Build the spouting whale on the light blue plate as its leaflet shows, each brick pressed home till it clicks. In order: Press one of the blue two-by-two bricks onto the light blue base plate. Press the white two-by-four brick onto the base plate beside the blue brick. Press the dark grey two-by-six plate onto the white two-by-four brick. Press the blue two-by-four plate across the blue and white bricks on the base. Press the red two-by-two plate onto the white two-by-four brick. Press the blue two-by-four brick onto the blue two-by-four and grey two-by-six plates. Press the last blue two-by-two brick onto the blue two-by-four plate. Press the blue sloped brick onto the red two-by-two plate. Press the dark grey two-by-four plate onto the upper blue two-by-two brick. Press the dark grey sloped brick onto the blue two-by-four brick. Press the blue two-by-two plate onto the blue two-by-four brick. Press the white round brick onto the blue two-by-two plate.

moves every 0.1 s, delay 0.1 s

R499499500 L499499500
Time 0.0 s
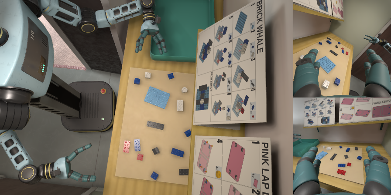C577 R443713236596518519518510402112t519434631i519566631m481566631r481434631e342708284 L506718363506519402411456486112t519566631i519434631m481434631r481566631e428715399

B499495500
B498483500
B496468500
R498502494 L498499494 B494457500
B493452500
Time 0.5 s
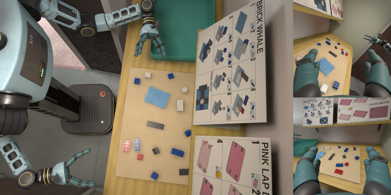C577 R443712229596519519518510402112t519434631i519566631m481566631r481434631e341708277 L505718355506518402411456486112t519566631i519434631m481434631r481566631e428715393

B494456500
B495467500
B497483500
hold
hold
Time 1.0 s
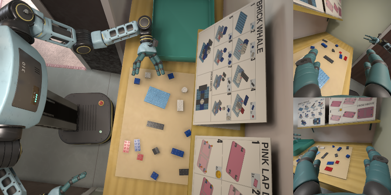C577 R440713209596518520518511402112t519434631i519566631m481566631r481434631e338707258 L503718335506519402411456486112t519566631i519434631m481434631r481566631e425715373

hold
hold
hold
hold
hold
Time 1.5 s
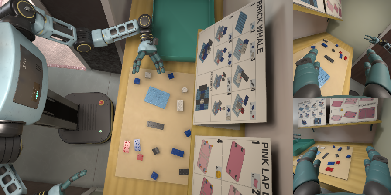C577 R440713210596518519518510402112t519434631i519566631m481566631r481434631e338708259 L503718336506519402411456486112t519566631i519434631m481434631r481566631e425715373

hold
hold
hold
hold
R505508496499502502500 L499502498503499500500
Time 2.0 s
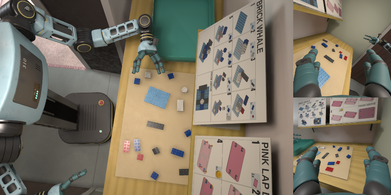C577 R440713210596518519518510402112t519434631i519566631m481566631r481434631e338708258 L503718337506519402411456486112t519566631i519434631m481434631r481566631e425715373

R513518492498505504500 L501506498507497501500
R523531487495508507500 L502510497513495502500
R530540484493511508500 L504513497516493502500
R536545482490512509500 L504513497518492502500
R539544482488512509500 L505512498519491501500
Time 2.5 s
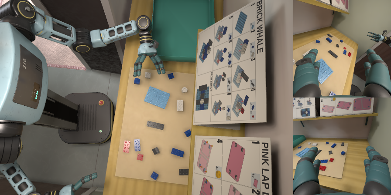C577 R449724205596527509507506400112t519434631i519566631m481566631r481434631e342711255 L504722336512534407414457474112t519566631i519434631m481434631r481566631e424716373

R543540484485512507500 L505510500519490500500
R546534487483511505500 L506508501518489499500
R547524493480509503500 L506506503517488498500
R547515500478506500500 L507503505517488497500
R544504506478503497500 L506500506516487496500
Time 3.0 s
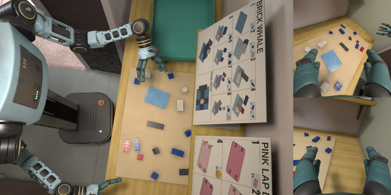C577 R471741199593533484491478403112t519434631i519566631m481566631r481434631e358722252 L508727336528560425421470447112t519566631i519434631m481434631r481566631e420718374

R542497511478501495500 L506497507515487495500
R539491515479499493500 L506493508514486494500
R536487519479497492500 L506489509514486493500
R533483524480495490500 L506486509513485491500
R530482527481493490500 L505483509511485490500
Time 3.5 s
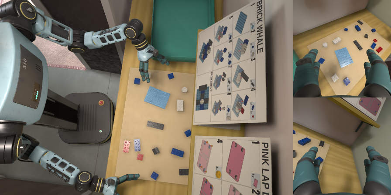C577 R488738204596518478489451413112t519434631i519566631m481566631r481434631e366725252 L511725340545571446431489428112t519566631i519434631m481434631r481566631e418720374

R526482532482491489500 L504480510510485489500
R523481535483489489500 L503477510509485489500
R520481537484488489500 L502473511508485488500
R518480538485487489500 L500470511507485487500
R515481538486487489500 L498468511506485486500
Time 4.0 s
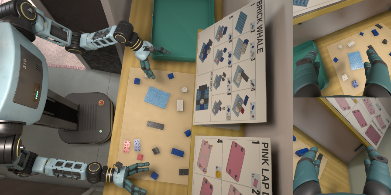C577 R499729219599498489491431428112t519434631i519566631m481566631r481434631e368724235 L514716345567567469450511414112t519566631i519434631m481434631r481566631e415721374

R512481539486486489500 L497466512505485486500
R510481540486485489500 L495464512504485485500
R509481541486485489500 L493463512504486485500
R507482543487484490500 L492469510503489488500
R505484545487483490500 L493477508502492491500
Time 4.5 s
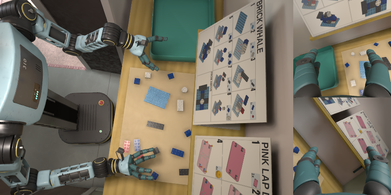C577 R505721237597481512492419442112t519434631i519566631m481566631r481434631e376718216 L513700350585552491474526407112t519566631i519434631m481434631r481566631e412723372

R502487547487483491500 L496488505
R500490546487483491500 L498495503
R497493546487482492500
R494494545487481493500
R491497543487481494500
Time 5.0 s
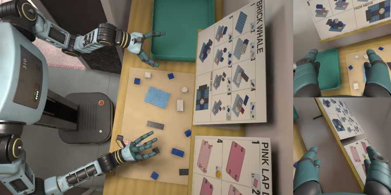C577 R505716260586474544493409459112t519434631i519566631m481566631r481434631e390711206 L512696352588547496480528406112t519566631i519434631m481434631r481566631e411723371

R489499542487481494500
R487501541488481495500
R486503540487481495500
R484505538487481496500
R483507535487481497500
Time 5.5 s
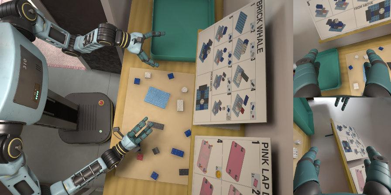C577 R500717276570477567494404474112t519434631i519566631m481566631r481434631e399706202 L512696352588547496480528406112t519566631i519434631m481434631r481566631e411723371

R481508533487481498500
R480509531486481498500
R479510528486481499500
R479511525485481500500
R478511522485481500500
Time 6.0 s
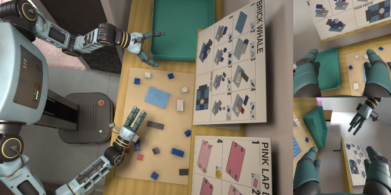C577 R492722290548491587496400492112t519434631i519566631m481566631r481434631e408699199 L512696352588547496480528406112t519566631i519434631m481434631r481566631e411723371

R478510519485482501500
R478508516485482501500
R478505513484483502500
R478497511484483502500
R478489509484484503500
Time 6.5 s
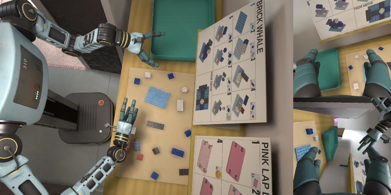C577 R481726298520515597497401516112t519434631i519566631m481566631r481434631e419687196 L512696352588547496480528406112t519566631i519434631m481434631r481566631e411723371

R481482508488487503500
R486479506492491502500
R491484505
hold
hold
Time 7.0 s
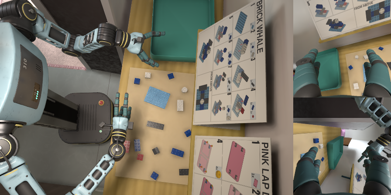C577 R475721300508527596497404527112t519434631i519566631m481566631r481434631e422678195 L512696352588547496480528406112t519566631i519434631m481434631r481566631e411723371

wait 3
R498499502 L498499501
R498498502
L498499501
hold
hold
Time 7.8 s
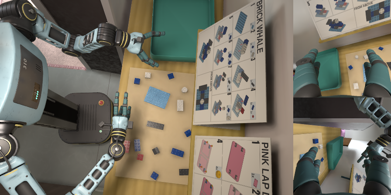C577 R475720300507527596497404527112t519434631i519566631m481566631r481434631e422678195 L511695352588547496480528406112t519566631i519434631m481434631r481566631e411723371

hold
B507502507
B518507518
B531512530
B540516539
B546518545
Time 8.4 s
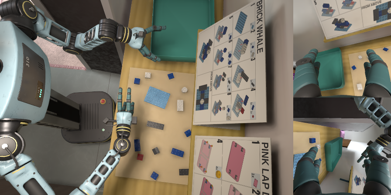C577 R480719307503526596495404527112t519434631i519566631m481566631r481434631e434678201 L514694361589546500485529405112t519566631i519434631m481434631r481566631e415723376

B548519547
B546518545
B540516539
B530512530
B519507519
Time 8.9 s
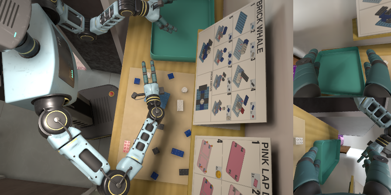C577 R505720338487527595492404526112t519434631i519566631m481566631r481434631e474678223 L530696396587547514500528404112t519566631i519434631m481434631r481566631e426723394

hold
hold
hold
hold
hold
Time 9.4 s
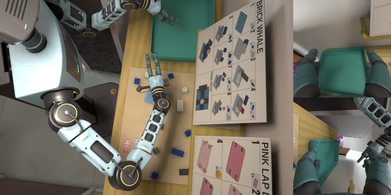C577 R507720343484527595490404525112t519434631i519566631m481566631r481434631e482678229 L530695403587547517504528404112t519566631i519434631m481434631r481566631e428723397

hold
hold
L497498500
hold
hold
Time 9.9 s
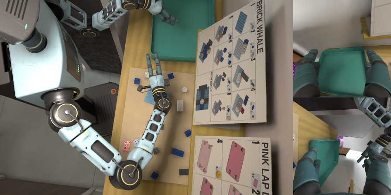C577 R508720344484527595491404526112t519434631i519566631m481566631r481434631e482678229 L531695403587547517504528404112t519566631i519434631m481434631r481566631e428723397

hold
hold
R499501501 L499501501
R498505500e500506501 L498505500e501506500
R498513500e500514501 L498513500e501514500
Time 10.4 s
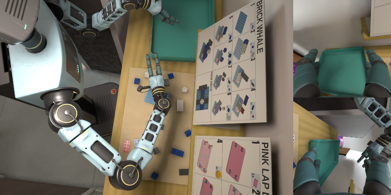C577 R508720344484527595491404526112t519434631i519566631m481566631r481434631e482678229 L531696403587547517504528404112t519566631i519434631m481434631r481566631e428723397

R499522500e501523501 L498522500e500522500
R499529501e501528502 L499529501e498526500
R499531501e501529502 L499531501e497527500
R499528500e500527501 L499529501e498526500
R499524500e500525500 L498525500e500525500
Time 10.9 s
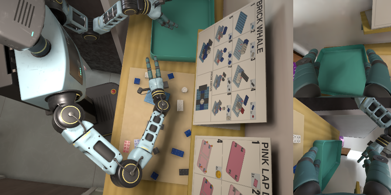C577 R508731344484527595491404525112t519434631i519566631m481566631r481434631e482690229 L531707403587547517504528404112t519566631i519434631m481434631r481566631e427734397

R499524500e500525500 L498524500e501525500
R499522500e501524500 L499521500e504524500
R499516500e501520499 L499515500e506520501
Le505511501
hold
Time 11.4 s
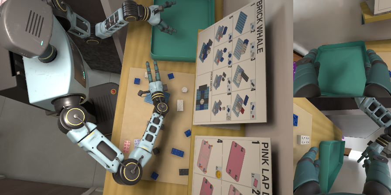C577 R508741344484527595491404526112t519434631i519566631m481566631r481434631e482699229 L531716403587547517504528404112t519566631i519434631m481434631r481566631e428744398

R498499501
hold
L499500501
hold
hold
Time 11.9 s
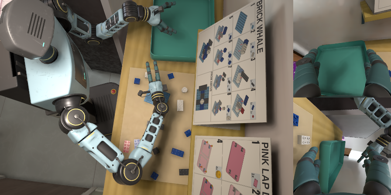C577 R508741344484527595491404526112t519434631i519566631m481566631r481434631e482699229 L531716403587547517504528404112t519566631i519434631m481434631r481566631e428744398

hold
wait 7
R498502497499499500500t500511500i500490500m500490500r500510500
R496504493498498500500t500512500i500488500m500488500r500512500
R493506484495496500500t500511500i500489500m500489500r500511500
R490507475492494501500t500511499i500490499m500490499r500510499
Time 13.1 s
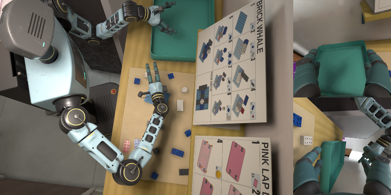C577 R507742342482529594490404528094t519446631i519555632m481555632r481445632e481698228 L531716403587547517504528404112t519566631i519434631m481434631r481566631e428744398

R488509464489491501500t500511499i500489500m500489500r500511500
R485511455486489501500t500511493i500489496m500489496r500511496
R485512447484487500500t500514486i500488490m500488490r500512490
R485511444483486500500t500516483i500485484m500485484r500515484
R486511442482485500500t500513486i500485484m500485484r500515484
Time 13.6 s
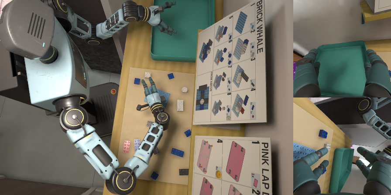C577 R501747321468547582485412544056t519466619i519538624m481538624r481462624e475691221 L531716403587547517504528404112t519566631i519434631m481434631r481566631e428744398

R487511442481484500500t500509490i500488487m500488487r500512487
R489511441481484500500t500508495i500491491m500491491r500509491
R491511441481485499500t500503498i500492495m500492495r500508495
R493511441482485498500t500504499i500496497m500496497r500504497
R494510442482485498500t500503500
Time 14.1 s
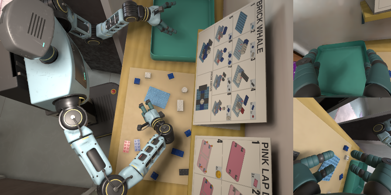C577 R496753295453567558472426562030t519477609i519523610m481523610r481477610e469687216 L531716403587547517504528404112t519566631i519434631m481434631r481566631e428744398

R496510442481484497500t500501499i500498499m500498499r500502499
R498510442481484497500t500503498i500494497m500494497r500506497
R500510441481485496500t500502499i500497499m500497499r500503499
R501510442482485496500t500504498i500495497m500495497r500505497
R503510442482485496500t500499501i500501501m500501501r500499501
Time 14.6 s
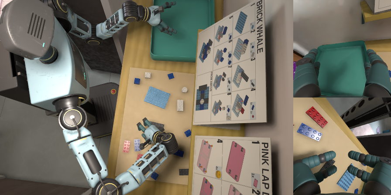C577 R495758271447579530456444570023t519481608i519519608m481519608r481481608e466685214 L531716403587547517504528404112t519566631i519434631m481434631r481566631e428744398

R504511442482485495500
R506511442482485495500i500502502m500502502r500498502
R508511442482485494500
R510511442482485494500
R511512442482485493500
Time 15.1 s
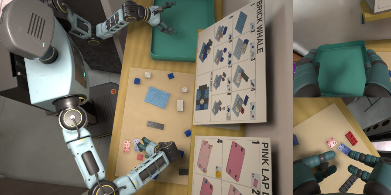C577 R498763241451587494435469570025t519479609i519520609m481520609r481480609e463685213 L531716403587547517504528404112t519566631i519434631m481434631r481566631e428744398

R512513444483485492500
R513513446484485492500
R513512451485487493500
R512512458487488494500
R510511467490491494500
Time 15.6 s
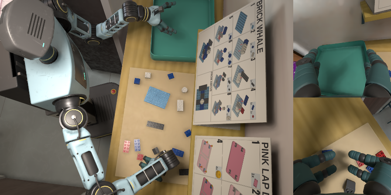C577 R504769219463587467421489561025t519479609i519520609m481520609r481480609e461685212 L531716403587547517504528404112t519566631i519434631m481434631r481566631e428744398

R508510475492493495500
R505509482494495496500
R503508489496496497500
R501506494
R500504498
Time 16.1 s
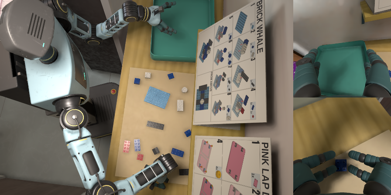C577 R507774209471585456416500554025t519479609i519520609m481520609r481480609e462686212 L531716403587547517504528404112t519566631i519434631m481434631r481566631e428744398

hold
hold
R499499501
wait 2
R500502501
R500505501499500500500
R500508501
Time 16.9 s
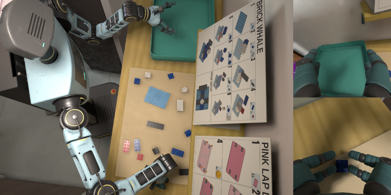C577 R507775209472585456416500554025t519479609i519520609m481520609r481480609e462686212 L531716403587547517504528404112t519566631i519434631m481434631r481566631e428744398

R499509501
R499507501
Rt500505500i500495500m500495500r500505500
R499501501
R499501501t500505500i500495500m500500501r500500501
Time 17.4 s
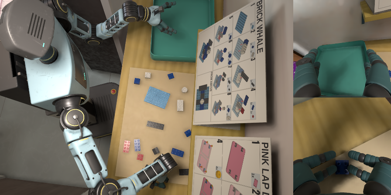C577 R508778209472585455416500554018t519483609i519517609m481519609r481481609e464687213 L531716403587547517504528404112t519566631i519434631m481434631r481566631e428744398

Rt500505500i500495500m500501500r500499500
R499500500t500505500i500495500
Rt500505500i500495500
R499499500t500505500i500495500
R499498501t500505500i500495500
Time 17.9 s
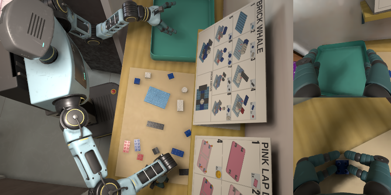C577 R508778209472585455416500554006t519489609i519511609m481519609r481481609e464687213 L531716403587547517504528404112t519566631i519434631m481434631r481566631e428744398

Rt500505500i500495500
R499498501t500504500i500495500
R499497500t500501498i500497497m500495497r500505497
Rt500501499i500498498m500495498r500505498
Ri500498498
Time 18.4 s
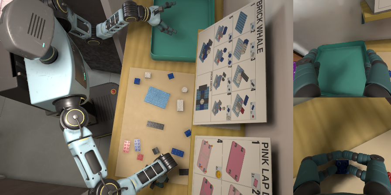C577 R508777209472585455416500554000t519493608i519506608m481518608r481482608e463687213 L531716403587547517504528404112t519566631i519434631m481434631r481566631e428744398

R498497501
hold
R499496501
R499496500
R499495500
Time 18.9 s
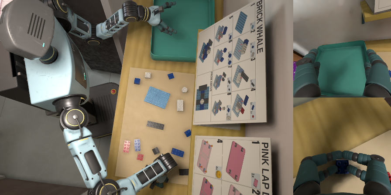C577 R507776209472585455416500554000t519494609i519507609m481518609r481482609e463687213 L531716403587547517504528404112t519566631i519434631m481434631r481566631e428744398

R499494500
hold
R499497501
hold
hold
R499496503500499500500
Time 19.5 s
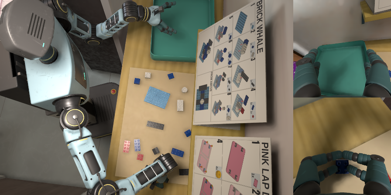C577 R508775209472585455416500554000t519494609i519507609m481518609r481482609e462686213 L531716403587547517504528404112t519566631i519434631m481434631r481566631e428744398

R499492506500498500500
R499487515500493500500
R500485526500488500500
R500485537500482500500
R500487544500479500500
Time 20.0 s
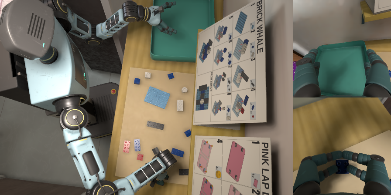C577 R508771215476585452411500545000t519494609i519507609m481518609r481482609e462685212 L531716403587547517504528404112t519566631i519434631m481434631r481566631e428744398

R500489548500478500500
R501491549500477500500i500499499
R501493549499477500500
R501494549499477501500
R501495550500477501500
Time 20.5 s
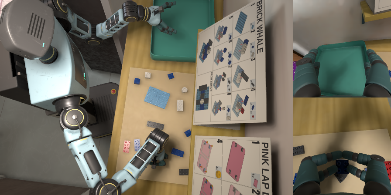C577 R509767234493584447401501515000t519494609i519507609m481518609r481482609e465687214 L531716403587547517504528404112t519566631i519434631m481434631r481566631e428744398

R501496550500477500500
R500496551500477500500i500498499e524508517
R500497551500477500500e526508520
R501497551500477500500
R501498551500477500500
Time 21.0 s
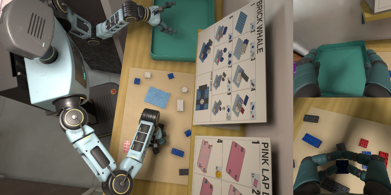C577 R510765256511584447402500479000t519494609i519507609m481518609r481482609e475691221 L531716403587547517504528404112t519566631i519434631m481434631r481566631e428744398

R501499551500477500500
R500499552500476500500
R500500552501477500500
R500501552501477500500
R500502553501477500500
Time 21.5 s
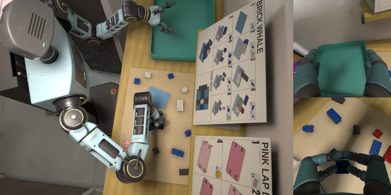C577 R512765279529584454416500446000t519494609i519507609m481518609r481482609e486696233 L531716403587547517504528404112t519566631i519434631m481434631r481566631e429744398

R500503553500476500500
R500503553500476499500
R499505552500477499500e516505536
R499506549501478499500e513503534
R499508545501480500500
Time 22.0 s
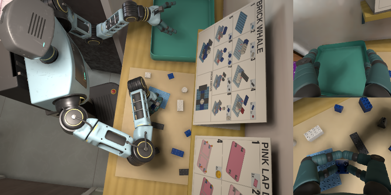C577 R513766303544584467440500420000t519494609i519507609m481518609r481482609e495700248 L531716403587547517504528404112t519566631i519434631m481434631r481566631e429744398

R499509538501483500500
R499510529501487500500
R499510519501491500500
R499509512501494500500
R499506506
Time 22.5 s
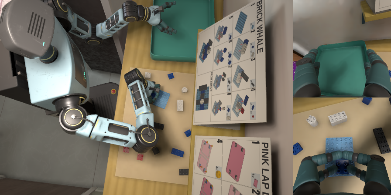C577 R513771320551584479462500408000t519494609i519507609m481518609r481482609e498702260 L531716403587547517504528404112t519566631i519434631m481434631r481566631e428744398

R499504502
hold
hold
R499500500
hold
hold
